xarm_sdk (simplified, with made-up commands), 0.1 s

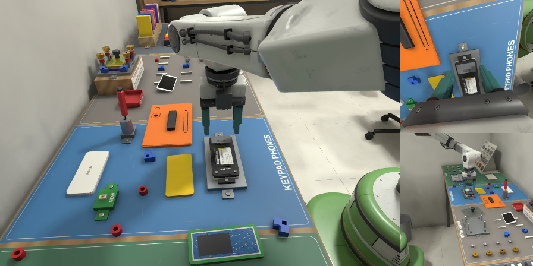R 617 10 866, 0 0 -100, -100 -2 0, 60. Base. Camera 660 476 1208, 1 -79 -61, -100 1 -4
arm.set_servo_cartesian([616.9, 9.7, 865.9, -179.8, 0.0, -89.0])
arm.set_gripper_position(543)
base.move(0.0, 0.0, 0.0)

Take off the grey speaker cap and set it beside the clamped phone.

arm.set_servo_cartesian([617.0, 9.8, 860.6, -179.8, 0.0, -89.0])
base.move(0.0, 0.1, 0.0)
